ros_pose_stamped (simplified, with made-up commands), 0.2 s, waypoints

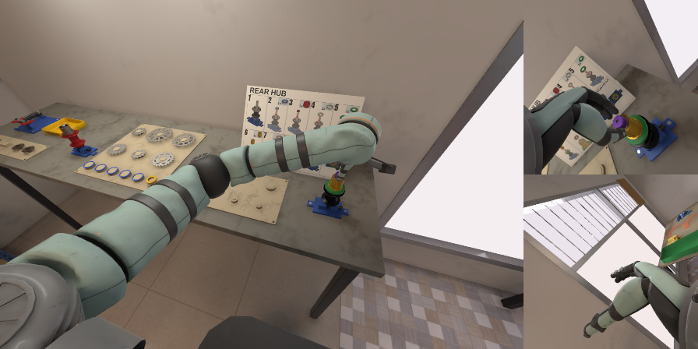R 346 -276 588, 96 27 9, 28 -96 -4, 81, tips 13 -10 103, 18 89 104, 3 90 105. L 540 -52 171, 4 0 -100, -100 4 -4, 25, tips 13 -19 104, 20 -56 105, 5 -58 105. Base. Head 18 41. Camera 111 25 548, 67 24 -70, 31 -95 -2
right_pose: {position: {x: 0.3464, y: -0.2763, z: 0.5875}, orientation: {x: -0.671, y: -0.078, z: -0.728, w: 0.118}}
right_gripper: {position: 0.0806}
right_thumb: {thumb_x: 0.0126, thumb_y: -0.0103, thumb_z: 0.1033}
right_index: {index_x: 0.0178, index_y: 0.0890, index_z: 0.1043}
right_middle: {middle_x: 0.0034, middle_y: 0.0896, middle_z: 0.1053}
left_pose: {position: {x: 0.5398, y: -0.0515, z: 0.1708}, orientation: {x: -0.694, y: 0.719, z: -0.013, w: 0.013}}
left_gripper: {position: 0.0255}
left_thumb: {thumb_x: 0.0128, thumb_y: -0.0192, thumb_z: 0.1041}
left_index: {index_x: 0.0204, index_y: -0.0565, index_z: 0.1055}
left_middle: {middle_x: 0.0049, middle_y: -0.0581, middle_z: 0.1048}
base: {forward: 0.0000, left: 0.0000, turn_left: 0.000}
head: {pan: 0.318, tilt: 0.712}

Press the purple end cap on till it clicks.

right_pose: {position: {x: 0.3462, y: -0.2762, z: 0.5874}, orientation: {x: -0.671, y: -0.078, z: -0.728, w: 0.117}}
left_pose: {position: {x: 0.5406, y: -0.0516, z: 0.1641}, orientation: {x: -0.694, y: 0.719, z: -0.013, w: 0.013}}
left_gripper: {position: 0.0273}
left_thumb: {thumb_x: 0.0128, thumb_y: -0.0192, thumb_z: 0.1051}
left_index: {index_x: 0.0204, index_y: -0.0582, index_z: 0.1055}
left_middle: {middle_x: 0.0051, middle_y: -0.0593, middle_z: 0.1049}
base: {forward: 0.0001, left: -0.0001, turn_left: 0.000}
